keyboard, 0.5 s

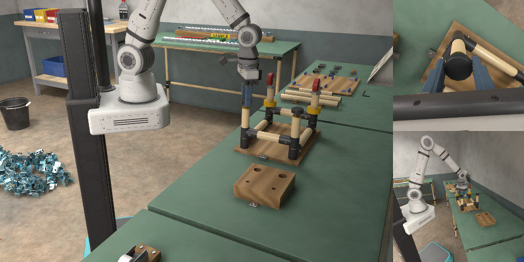R 167 422 1212, -1 100 1, -13 -1 99, 38. Base. Camera 614, -1 40 92, 100 2 0

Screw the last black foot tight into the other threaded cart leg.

> w1 k1 e60 x8
